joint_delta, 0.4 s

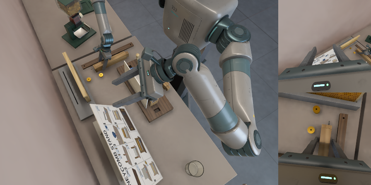R joints 49 68 -99 120 -156 56 88, 437 -398 32, 33 -6 -94, -18 -98 0, 61. L joints 87 43 -47 122 -104 89 39, 619 135 639, 63 -44 -64, -58 -82 0, 73. Torso joints 924. Base. Camera 728 370 1178, -28 -32 -91, -76 65 1

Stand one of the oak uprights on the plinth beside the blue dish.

R500501500500501499499439 B500500500
